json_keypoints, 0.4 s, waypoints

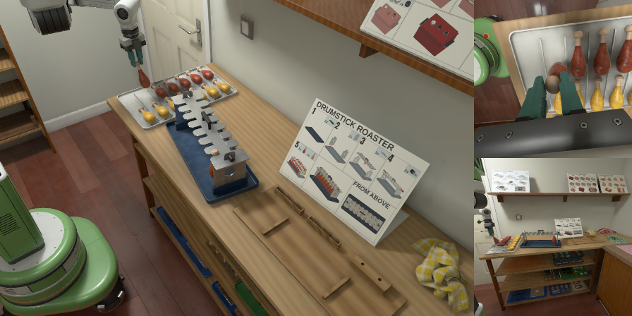R 629 82 1080, 0 -2 -100, 100 1 0, 24. Base. Camera 24 -1334 1905, 46 56 -68, 77 -63 0
{"arm": {"points": [628.5, 84.6, 1200.3, 606.7, 82.0, 1080.3, 650.6, 82.4, 1080.3]}, "base": [0.0, 0.0, 0.000]}

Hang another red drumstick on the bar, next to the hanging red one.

{"arm": {"points": [605.1, -11.3, 1199.3, 589.3, -22.6, 1079.6, 623.9, -13.2, 1079.5]}, "base": [0.1, 0.2, 0.000]}
